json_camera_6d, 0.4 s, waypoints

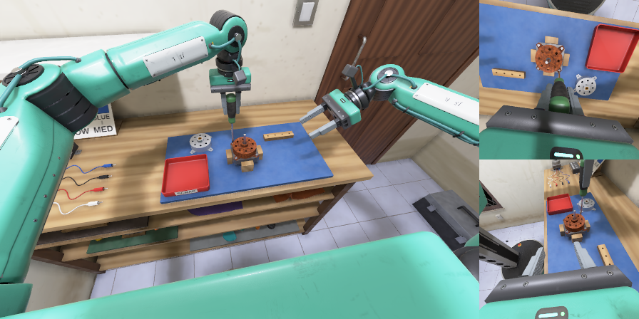R 209 -99 534, -80 48 35, -18 -76 63, 60. L -26 -160 563, 0 64 77, -99 10 -8, 29. Base. Head -10 50. Camera 549, 0 -64 -77
{"right": {"position": [0.209, -0.099, 0.534], "rotation": [-0.569, -0.441, -0.694, -0.176, -0.759, 0.627], "gripper": 0.060}, "left": {"position": [-0.026, -0.160, 0.563], "rotation": [0.124, 0.762, -0.635, -0.992, 0.097, -0.078], "gripper": 0.029}, "base": [0.000, 0.000, 0.000], "head": [-0.175, 0.871]}

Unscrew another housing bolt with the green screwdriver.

{"right": {"position": [0.209, -0.099, 0.534], "rotation": [-0.569, -0.442, -0.694, -0.176, -0.758, 0.628], "gripper": 0.060}, "left": {"position": [-0.026, -0.159, 0.565], "rotation": [0.902, 0.330, -0.278, -0.432, 0.691, -0.580], "gripper": 0.000}, "base": [0.000, 0.000, 0.000], "head": [-0.174, 0.871]}
